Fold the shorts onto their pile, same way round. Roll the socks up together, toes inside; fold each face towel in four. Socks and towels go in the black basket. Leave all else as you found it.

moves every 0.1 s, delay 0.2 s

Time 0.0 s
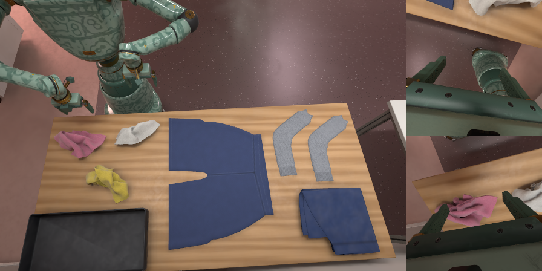C569 R354742373500600501600500506110e286674395 L427731404499600500400499494110e483682451

hold
B500501500
B500504500
B500509500
L501500501 B500514500
B500519500
R501499501 B500523500
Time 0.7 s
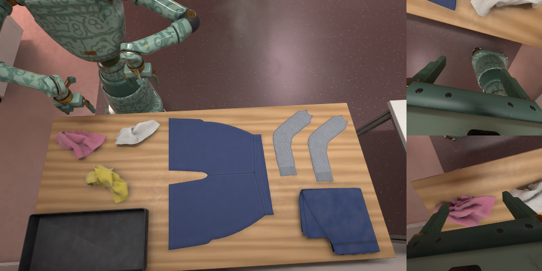C569 R356742373500600501600500506110e288674395 L430731404500600500400500494110e485682451

R500499501 B500527500
B500531500
B500535500
L501500500 B500538499
B500542499
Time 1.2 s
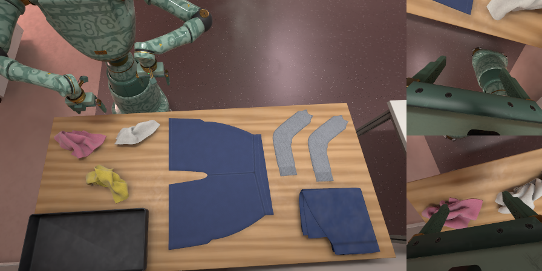C569 R371742374500600501600500506110e301674396 L444731405500600500400500494110e498682452

B500546500
B500548500
B500550500
B500552500
B500555500
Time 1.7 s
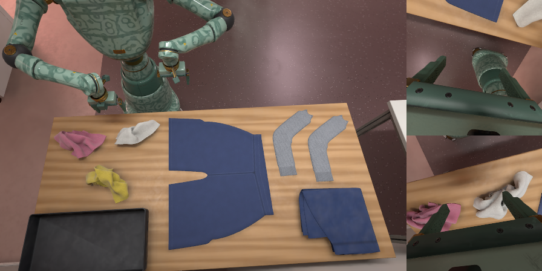C569 R395742376500600501600500506110e324674397 L468731406499600500400499495110e521682453

B500556500
B500557500
B500558500
B500558499
B500558499
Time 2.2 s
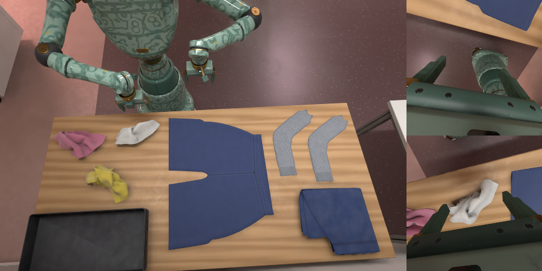C569 R424742377500600501600500506110e353674399 L498731408499600500400499495110e550682454

B500558500
B500557500
B500556500
B500555500
B500553500
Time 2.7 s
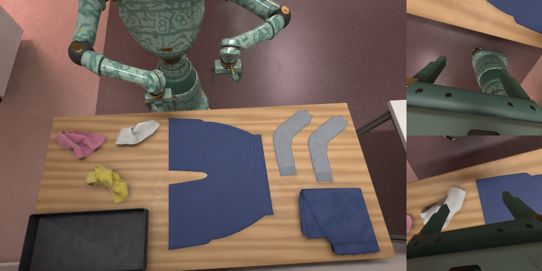C569 R455742379500600501600500506110e384674401 L528731410499600500400499495110e581682456

B500550499
B500547499
B500545500
B500541500
B500538500
